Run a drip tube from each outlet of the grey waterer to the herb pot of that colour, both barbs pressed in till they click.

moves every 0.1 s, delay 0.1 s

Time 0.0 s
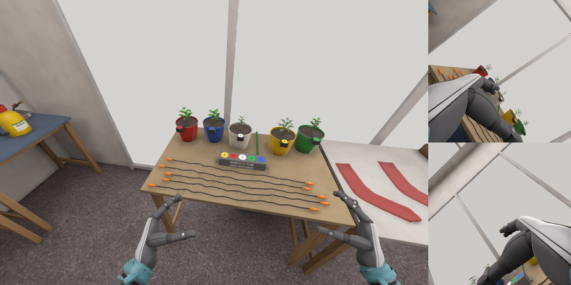C540 R583613304424486563563462568096t515488623i521606624m504606625e588602197 L480612302588486546546492411096t515512623i521394624m504394625e422614193 E490540

hold
Lm500502500
Li498500500m500519499
Li496500500m500544485
Li495500500m501555462
Lm502541456
Li498500500m502518469
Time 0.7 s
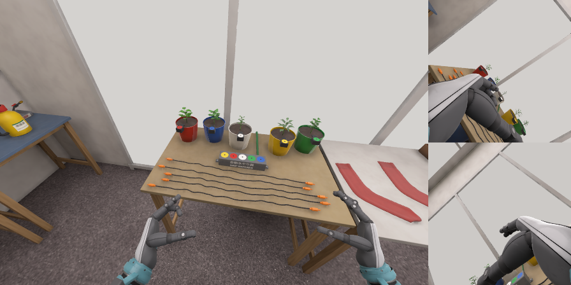C540 R583613304424486563563462568096t515488623i521606624m504606625e588602197 L480612302588486546545492411076t515512623i517395624m505447599e422614193 E490540

Lm501504487
Lm500501494
Lm500500495
Rm500498500
Ri498500500m500481499
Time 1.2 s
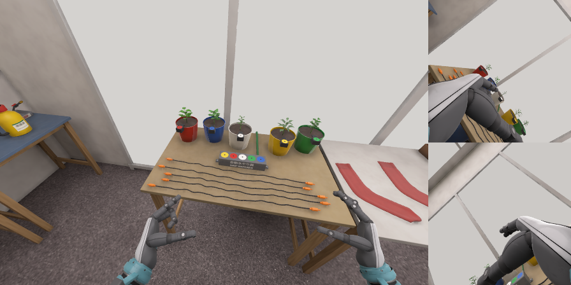C540 R583613304424486563563462568096t515488623i521606624m504606625e588602197 L480612302588486546545492411072t515512623i516395624m506457575e422614193 E490540

Ri496500500m500456485
Ri495500500m501445462
Rm502459456
Ri498500500m502482469
Rm501496487
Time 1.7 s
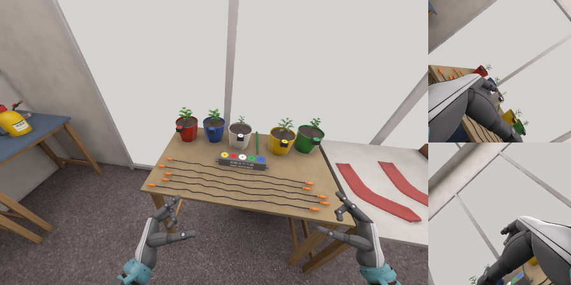C540 R583613304424486563563462568072t515488623i516604624m505545585e588602197 L480612302588486546545492411072t515512623i516395624m506457574e422614193 E490540

Rm500499494
Rm500500495
B504499497
B513496490
B525493480
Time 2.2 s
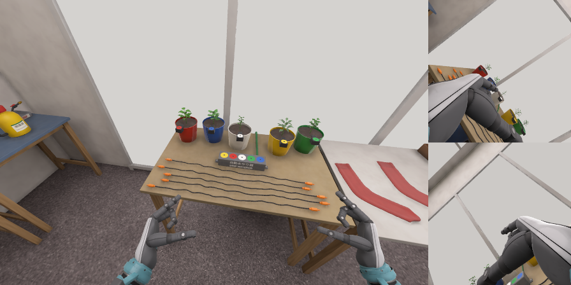C540 R583613305424486563563461568072t515488623i516605624m506544574e588602198 L480611302588486546545492411072t515512623i516395624m506457574e422614193 E490540

B536489470
B546486462
B553483457
B557482453
B559481452
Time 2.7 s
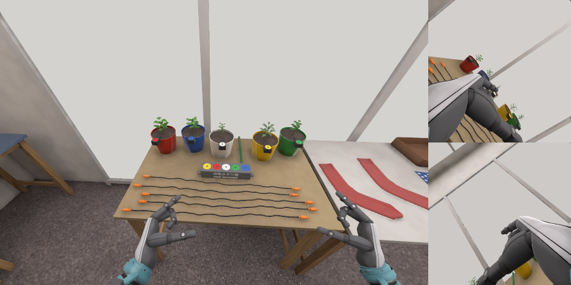C540 R583613304424486563563462568072t515488623i516605624m506544574e588602196 L480612302588486546546492411072t515512623i516395624m506457574e422614188 E490540

B558481453
B554483456
B547485460
B539488467
B529491476
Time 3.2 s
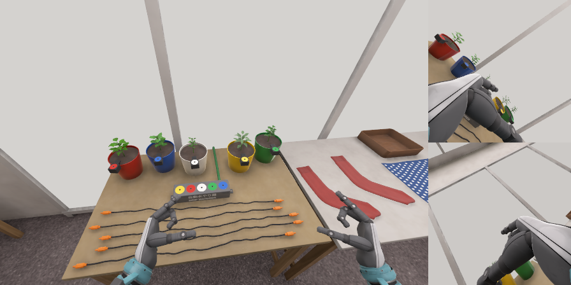C540 R583614304424486563563462568072t515488623i516605624m506544574e588602195 L480612302588486546545492411072t515512623i516395624m506457574e422614189 E490540

B517495486
hold
hold
hold
hold
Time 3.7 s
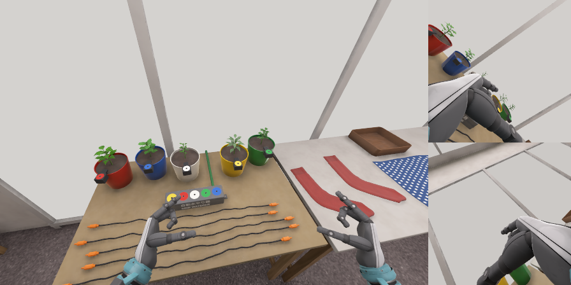C540 R583613304424486563563462568072t515488623i516605624m506544574e588602198 L480612302588486546545492411072t515512623i516395624m506457574e422614193 E490540

hold
hold
hold
E503504
E515521
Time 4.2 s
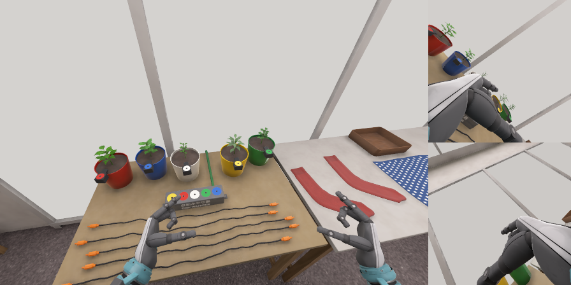C540 R583613304424486563563462568072t515488623i516605624m506544574e588602197 L480612302588486546545492411072t515512623i516395624m506457574e422614193 E490540

E531544
E541557
E535548
hold
hold
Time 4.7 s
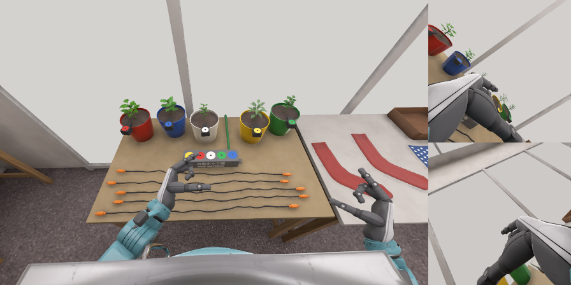C553 R594609292434486574573462557072t515488623i516605624m506544574e582597186 L492607306594486532531492405072t515512623i516395624m506457574e417609207 E499553

hold
hold
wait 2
R499500501500500499500
R495501507499501496500t500506501i500495501 Lt500494501i500505501
R488502515499502490500t500511501i500489501 Lt500489501i500511501
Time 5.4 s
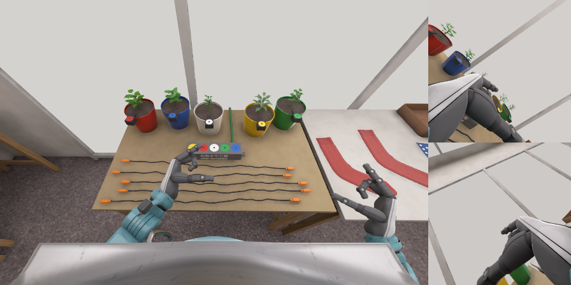C554 R595608291436487576573461556072t515488623i516605624m506544574e581597185 L494606306594486530529492405071t515512623i516395624m506457574e417609209 E500554

R477502527498504481500t500512501i500488501e496509510 Lt500488501i500512501
R467503536497506473500t500511499i499487495e497511513 Lt500489499i499513495
R464501538498506469500t500511493i499487487e495513515 Lt500489493i499513487
R465499536498506467500t500512485i501487483e492513516 Lt500488485i501513483
R468496532499506467500t500511484i501490488e492511516 Lt500489484i501510488
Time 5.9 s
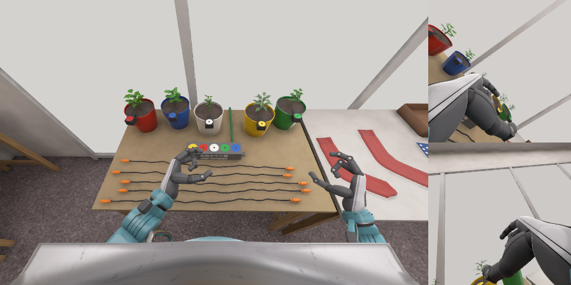C554 R580610308443516581556435552041t515507621i515582616m506544574e579602190 L494606306594486530529492405040t515493621i515418616m506457574e417609209 E500554

R471495527500505469500t501509489i502490495e495509515 Lt501491489i502510495
R479496519500503476500t501511495i501490499e498507511 Lt501489495i501510499
R487497512500502485500t501510498i501494499e500504506 Lt501490498i501506499
R494498505500501493500t501510499i500495500 Lt501490499i500505500
Rt500500499i500497499 Lt500500499i501503499
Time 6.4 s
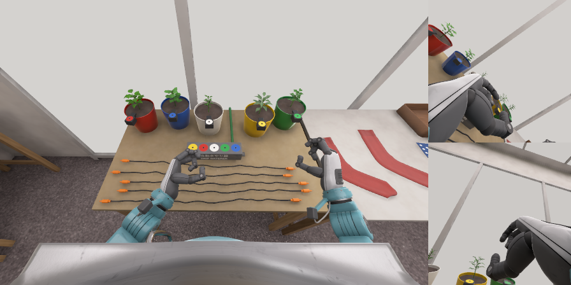C554 R569609319461537584527417549017t517524607i517569608m506544574e577606197 L494606306594486530529492405017t517476607i517431608m506457574e417609209 E500554

Rt500504498i502490496m500500498 Lt500496498i502510496m500500498
Rt500497500i500498500m500500501 Lt500503500i500502500m500500501
Rt501502500m500500501 Lt500498500m500500501
R501501500i499501502 L500501500i499499502
R505504502498503500500t501510497i502491496m500500498 L499507502497499502500t501490497i502509496m500500498
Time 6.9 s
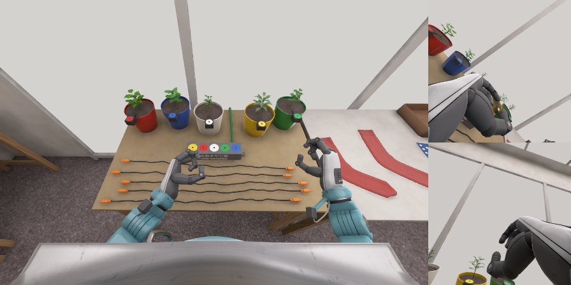C554 R569609319461537584526417549013t517526606i518564607m506543574e577606197 L494606306594486530529492405012t517474606i518436607m506457574e417609209 E500554

R510509504495506500500t500501500i500501500m500501500 L498516503493498506500t501499500i500499500m500499500
R518517505490511501500t500500501m500500501 L493531505487497512500t500500501m500500501
R526525505485515500500m500500501 L488545506482495519500m500500501
R529528503483517499500 L480550505481494523500t500501501
R530528501483518499500 L474547503483495525500
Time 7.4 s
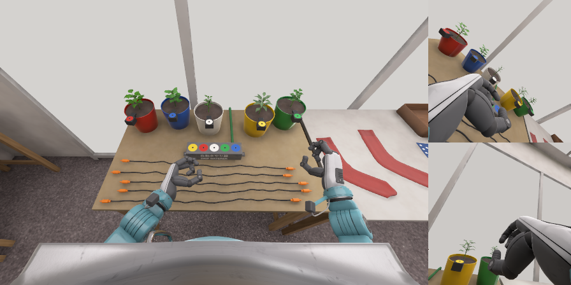C554 R577617321473549583534424555010t518529606i518565607m506544574e577606197 L491620309593508535536481409009t517471606i518436607m506456574e416609209 E500554

R528528497482517498500 L467542500486497527500e484496507
R526527494482517496500 L461538499488498529500e480494509
R524526490481516495500 L456532498491500530500e477492510
R521524488480514494500 L453526497492502530500e474490511
R517521486480512493500 L451520496493504530500e471487512
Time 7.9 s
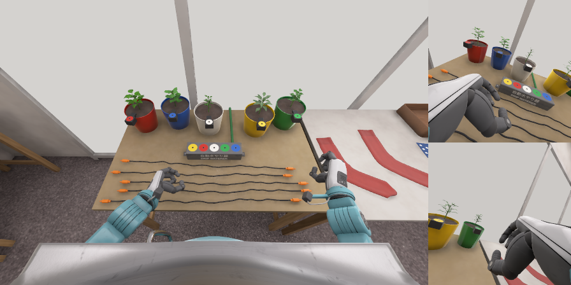C554 R594634317503576564551444565010t518529606i518565608m506544574e578606198 L469645308571563531552483416010t517471606i518435607m506456574e408606212 E500554

R513519484479511492500 L449515496494505530500e470484513
R508516483478508492500 L447510495494507529500
R503512483478504491500 L446506495494509529500
R498508484478500490500e514500510 L446501495494510529500
R494504486478496489500 L445497495495511528500
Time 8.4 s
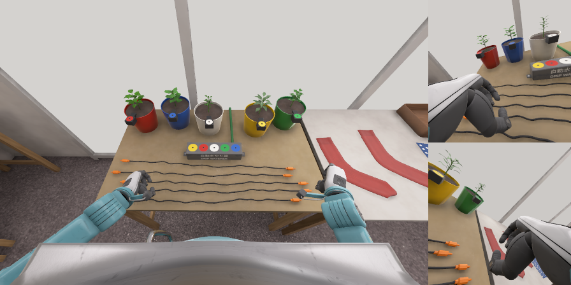C554 R600643309521592533554461575010t518529606i518565608m506544574e583606201 L442652306534592518547499411010t517471606i518435607m506456574e392597219 E500554

R491500488479493489500 L445493495494512527500
R488496490481490489500 L446490495494513527500e470463514
R485494493482487490500 L447486495494513527500e472460515
R485492494483485490500 L449483494493513527500
R485491497486485491500 L452481494493512525500
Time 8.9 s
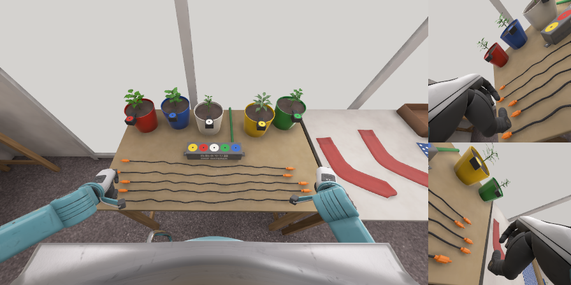C554 R594641301540592502532484593010t518529606i518565608m506544574e590606207 L408647302482598504520508402010t517471606i518435607m506456574e375578225 E500554

R486491498488486492500 L457481496493511522500
R489492499491487493500 L465483496494510518500
R492493500493489495500 L474486497495508514500
R494496500496493497500 L483490498497505510500
R496497500498496498500 L490494498498502506500
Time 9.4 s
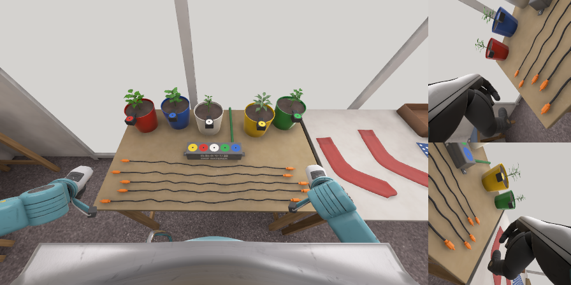C554 R589637300552585497508499600010t518529606i518565608m506544574e595606213 L388638300451587501500501400010t517471606i518435607m506456574e367558231 E500554

L495497499499501503500
hold
hold
hold
R500502500 L500502500
R500508500e493509498 L500507500e500506501
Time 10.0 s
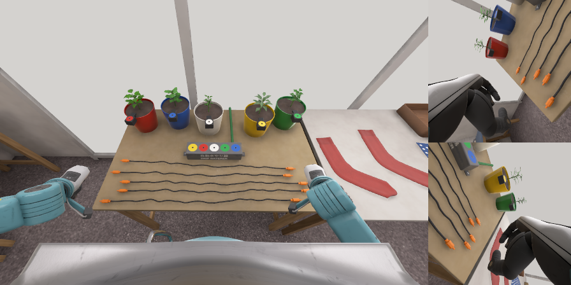C554 R588636300553585497506500600010t518529606i518565608m506544574e596606214 L386637300447585501499500400010t517471606i518435607m506456574e366555232 E500554

R500515500499500500500e487520495 L500515500e500513503
R500522500e484526494 L500522500e500519503
R500526501e484526493 L500527500e501525501
R500526500e487524494 L500526500e501524501
R500522500e490522496 L500522500e500519503
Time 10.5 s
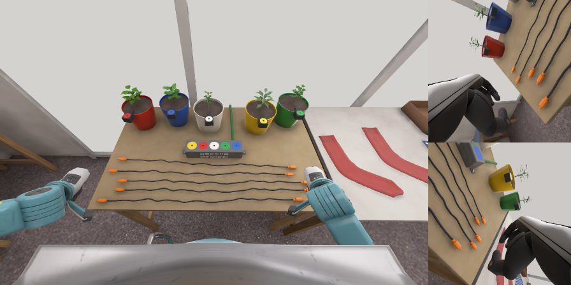C554 R588638298553585496506500600010t518529606i518565608m506544574e590608210 L386638298447585500499500400010t517471606i518435607m506456574e367556231 E500554

R500520500e492521497 L500520500e499516505
R500519500e492521497 L500520500e499515506
R500520500e491521497 L500520500e499516506
R500520500e490521497 L500519500e499516506
R500519500e490521497 L500519500e499515507
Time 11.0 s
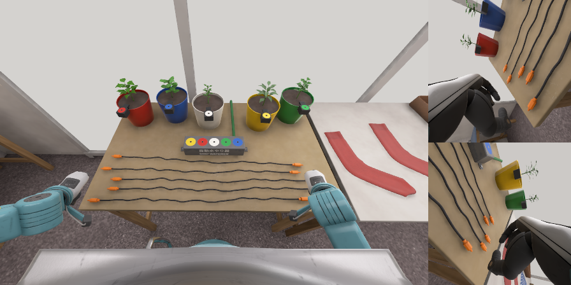C554 R588639296553585496506500600010t518529606i518565608m506544574e585608206 L386639295447585501499500400010t517471606i518435607m506456574e366554231 E500554

R500518500e488521497 L500519500e499513508
R500515500e487521497 L500515500e498508511
R500508500e487517498 L500508500e498501511
R500502500501500500500e491508498
Re495501499
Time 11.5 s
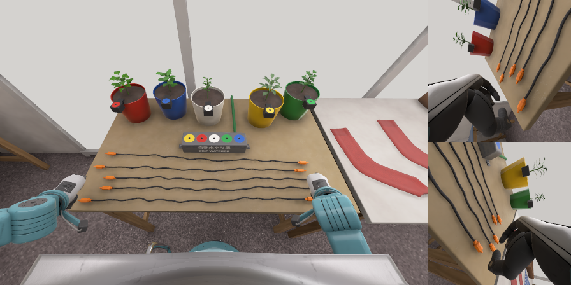C554 R588637293553585496506501600010t518529606i518565608m506544574e579609201 L386637292447585501499500400010t517471606i518435607m506456574e366550233 E500554

hold
L500501500
hold
R500505500500499497500 L500505500500499503500
R499512500499497493500 L499512500500499507500
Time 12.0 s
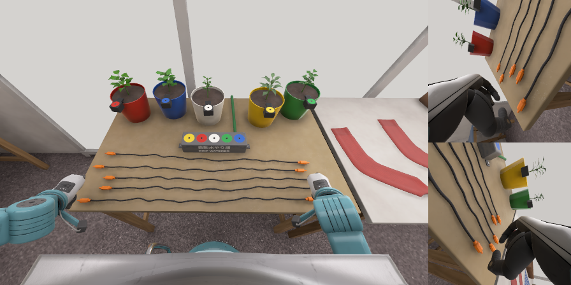C554 R588636292553585497506500600010t518529606i518565608m506544574e577609201 L386636292447585501499500400010t517471606i518435607m506456574e366549233 E500554

R499522500499495491500 L499521501500498509500
R499531501500495491500 L499530501500498509500
R500530500500497493500 L500529500500499506500
R500520500 L501520500500500503500
R500512500 L501512500
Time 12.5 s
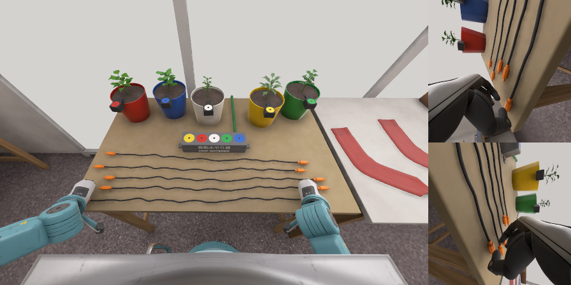C554 R588647293564577500500500600010t518529606i518565608m506544574e576608198 L385647292436577499502500400010t517471606i518435607m506457574e372571224 E500554

R500509500 L500509500
R500506500 L500506500
R500504500 L500504500
R500504500 L500504500
R500505500 L500505500
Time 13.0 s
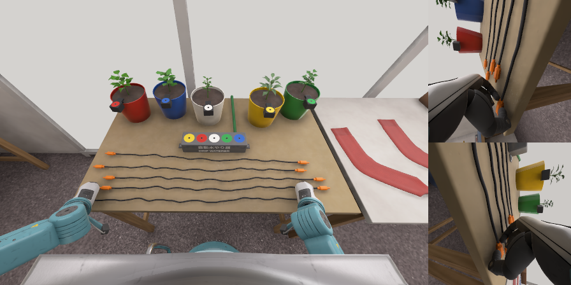C554 R588652293565576500500500600010t517529606i518565607m506544574e575608199 L385652292436577499502500400010t517471606i518435607m506457574e374575223 E500554

R500506500i500500501 Li500500501
L500505499
Ri500500501
Rt501499501
Lt502500501
R500504500i500500502 L500504499
R500503500 L500502499
R500502500t501504501i500496501 Lt501496501i500504501
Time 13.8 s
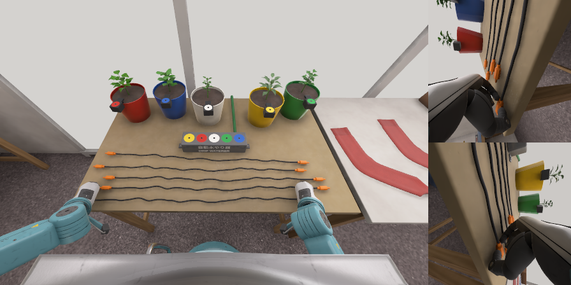C554 R588652293564576501500499600010t517529606i518564607m506543574e575608199 L385652292436577499502501400009t517471606i518436607m506457574e374575223 E500554

R500502499i501496501 L500502499t501495500
Ri501495500 Li501505500
Rt501503500i501495500 Li501505500
Ri500495500 Lt500499500i500505500
Rt500501499i500497499 Lt500500499i500503499
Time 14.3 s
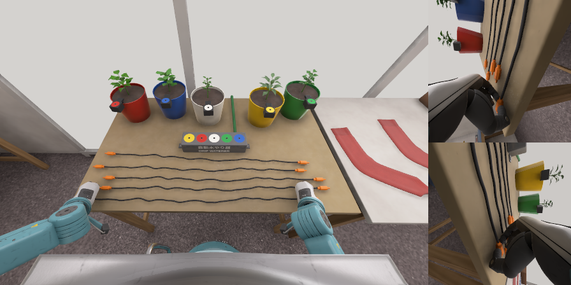C554 R588651293565576501500499600004t517533607i518560608m506543574e575608199 L385651292436577499502501400003t517466606i518439608m506457574e374575223 E500554

Rt501506496i501492496m500500497 Lt501494496i502508495m500500497
Rt502512493i503487492 Lt502488493i503513492
Rt502513493i503487492m500500497 Lt502487493m500500497
Rt502514493i503485492m500500497 Lt501486493i502514492m500500497
Rm500500497 Lm500500497
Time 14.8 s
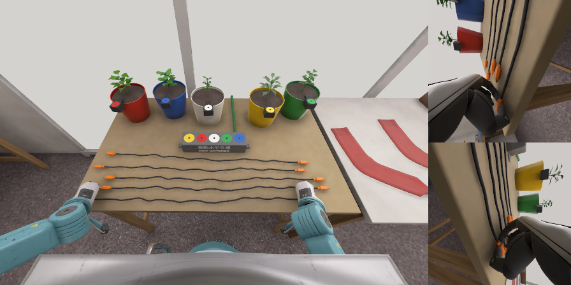C554 R589651293565576501500499600002t518535605i522559607m506544571e575608199 L385651293436576499502501400002t518466605i520440607m506457571e374575223 E500554

Rm500500497 Li501515492m500500497
Rm500500497 Lm500500497
hold
Rm500500497 Lt503487493m500500497
hold
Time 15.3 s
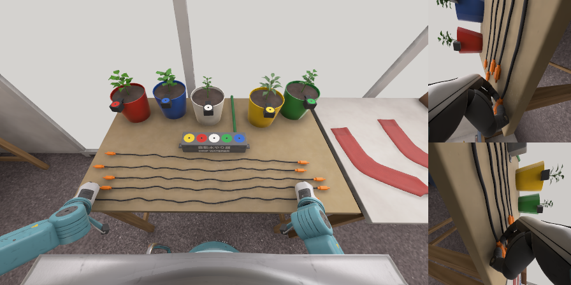C554 R588651293564577501500500600002t518534605i518559607m506544566e575608199 L385652292436577499502500400001t517465605i518441607m506456566e374575223 E500554

hold
R500499501m500501498 L500497501m500499498
R500494503 L501491505
R499485508501501504500t501512494i503487493 L502479513501499497500t501488494i502512493
R497478512502502508500t501508496i502491495m500501499 L505470520503497492500t500492497i501508496m500499499
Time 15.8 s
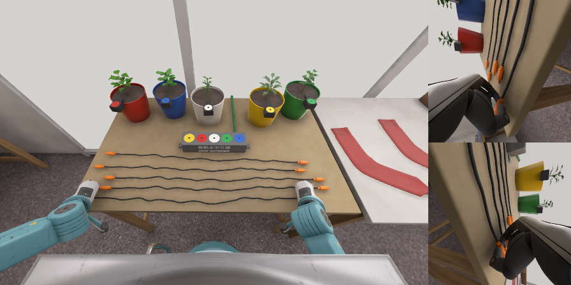C554 R588650294564577500500500600002t518534606i518558608m506545563e575608199 L386649294436577499502500400002t519465605i518441607m506456563e373574223 E500554

R494470518504504516500t500505498i501493497 L511462530506495484500t500495498i501506497
R489466524506506522500e504508525 L515457538508493478500e490475517
R485467527508507526500t500506497e511508532 L519456544509493475500
R482470528508507526500e506508533 L522460546509492474500
R479474529507507526500e502507533 L524464546509492474500t500494497i501507496
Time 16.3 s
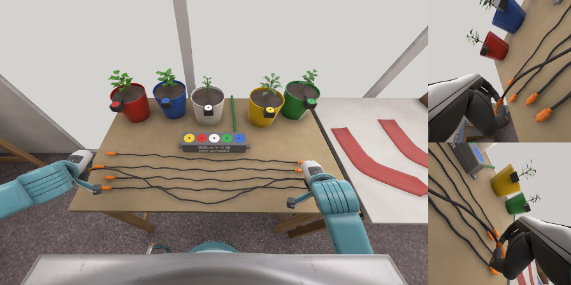C554 R581634305533594505511491599003t518534606i518559608m506545562e578612210 L394628312466594505514510402003t518466606i518441608m506455562e369564231 E500554

R476478530507507526500e499505532 L524466547510492474500
R475483530508507526500e499504527 L526469548510492474500t501492496i502508495
R473486529508507527500i502492496e499503523 L528472549510493474500t501490496i502510495
R471489529508507527500t501508496i502491494e500501519 L529475549510493474500t501489495i502511494
R470492529508506526500t501510495i502489493e500500515 L529477549510492474500t501488494i502513493
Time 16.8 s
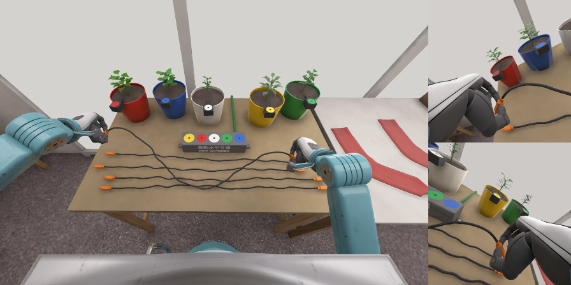C554 R566624321487598517529488595003t518534606i519559608m506545562e578614226 L410612339511597520535515407003t518466606i518441608m506455562e375576241 E500554

R470496529508506526500t501511495i502488493e497501511 L531480549510492474500t502486493i503514492
R470500528508507527500t502513493i503487492e497501507 L533485548510492474500
R472504524508507527500t502514492i503486491e500500501 L531491543510492475500t502485492i503515491
R476507519508507526500e502499496 L527496536510492475500
R482510514507507524500e500500492 L522502527509492476500
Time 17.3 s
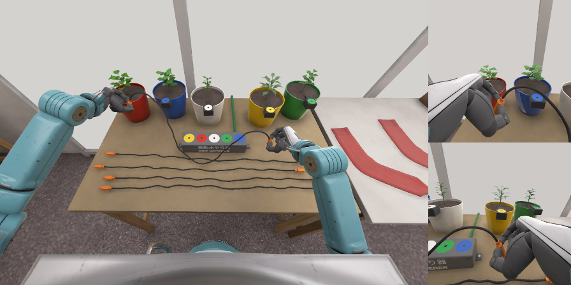C554 R550623335450580532544492589003t518534606i518558608m506545562e577615231 L426603362547580537552509415002t518465606i518441608m506455562e392591258 E500554

R486511510507506522500e499500491 L517507520508493479500
R490508506505504516500t501512494i502487492e500500493 L511508513506495484500
R494505503503503510500t500508497i501491495e501500496 L507506507504497490500t501489495i501512493
R498503501t501505498i500493496 L503503503502498496500t501494498i500508496
R500502500501500501500 L501502500501499499500i501507496
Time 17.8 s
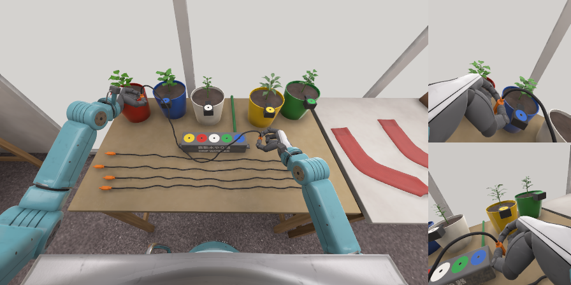C554 R543626341430556544554500584002t517535605i521558608m506545562e577615229 L435604373566555551562500421002t518465605i519441608m506455562e404599260 E500554

hold
R500500500500500500500
L500500500
hold
L501500501t501493497i501508495
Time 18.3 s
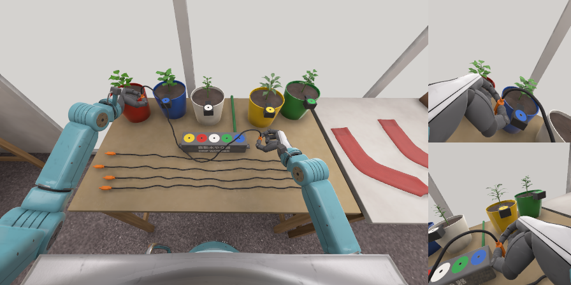C554 R543626341429555545554500584003t518534606i519559608m506545562e577614228 L436604373566554553562500422003t518466606i519441608m506455562e404600260 E500554

R496500502500499501500t501506497 L504500503501501499500t501492497
R491500506500497501500i501492495 L508501506502503499500
R484501511501495502500 L514502512503505497500
R478501515501494503500 L520502518504506496500
R474502517501493503500 L524503520505507496500
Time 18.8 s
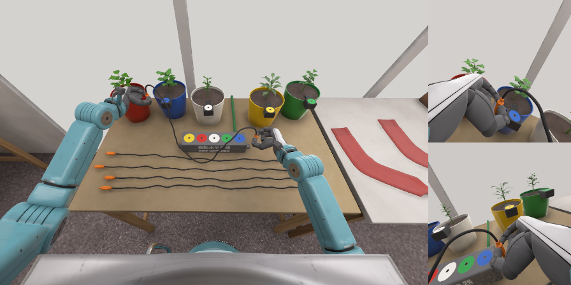C554 R537627344426553542549501587003t518534605i518559608m506545562e577614232 L440604377570550551558501419003t518466606i518441608m506455562e406599262 E500554

R474503517501494503500 L524504519505506496500
R478505514501495503500 L520505516503505497500t501490496i502510494
R483505510 L516506512502503498500t501492497i502509495
R490505506 L510506508
R495505503e502499505 L505506503
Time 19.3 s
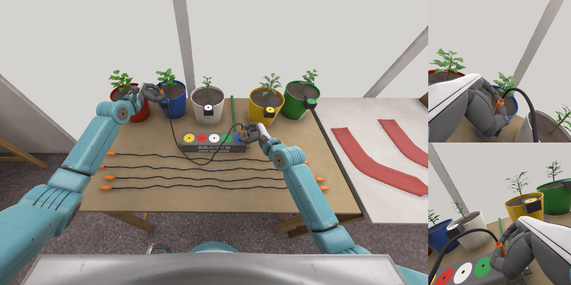C554 R526628351420549536542501591003t518534605i518559608m506545562e575614242 L451607385577543547551503414003t518466606i518441608m506455562e411597270 E500554

R498506501 L501505501
R500506500 L500506500
R500507500 L500507500
R500507500501501499500e502499499 L500508500501499501500
R500508499502507499500t501507497i502491495e486504491 L501510499501493502500t501490496i502510494
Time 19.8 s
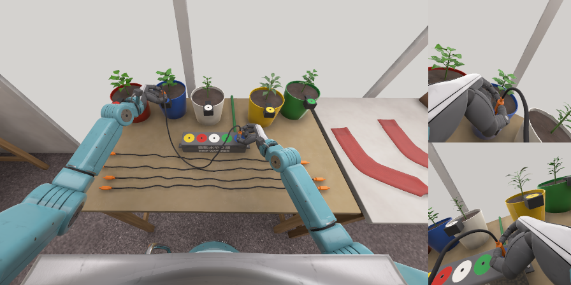C554 R525631352421549536542501591003t518534605i518559608m506545562e575614243 L452609386577543548551504414003t518466606i519441608m506455562e413597271 E500554

R500508499502513499500t501509496i502489494e469507483 L501511499501487502500t501488495i502512493
R500508499501511499500t500511495i502488493e473506486 L499511499500489501500t500487494i502513492
Rt501512494i503487492e488502494 Lt500485493i502515491
Rt501514494i503485491 Lt500484492i503516490
Rt501516493i504484490 Lt500483492i504517489
